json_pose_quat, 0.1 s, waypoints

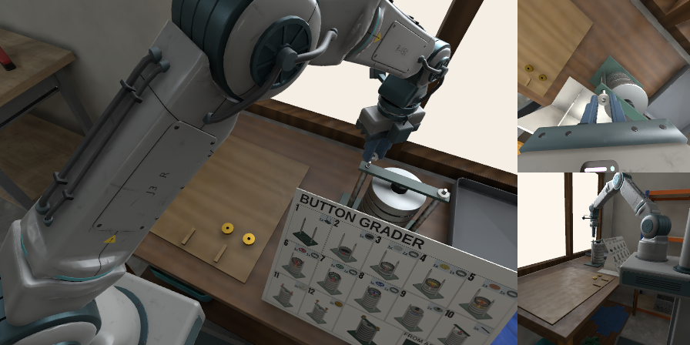R 561 -349 270, 0 0 -100, 61 -79 0, 21. Base. Camera 59 -265 753, 59 21 -78, 35 -94 2
{"arm": {"position": [0.561, -0.349, 0.270], "rotation": [0.000, 0.947, 0.323, 0.001], "gripper": 0.021}, "base": [0.000, 0.000, 0.000]}

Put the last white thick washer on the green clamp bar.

{"arm": {"position": [0.561, -0.349, 0.250], "rotation": [0.001, 0.946, 0.323, 0.000], "gripper": 0.000}}
